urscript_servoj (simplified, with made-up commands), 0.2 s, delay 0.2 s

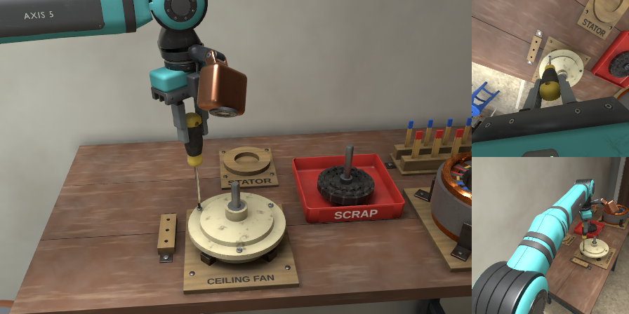R joints -32 -4 95 -4 88 64, 542 280 230, 6 -4 -100, 53 85 0, 31. Camera 841 -394 639, -26 80 -53, 95 30 -3
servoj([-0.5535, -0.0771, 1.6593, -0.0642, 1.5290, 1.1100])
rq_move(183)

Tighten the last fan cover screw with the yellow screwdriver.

servoj([-0.5498, -0.0472, 1.6315, -0.0564, 1.6038, 2.1749])
rq_move(205)
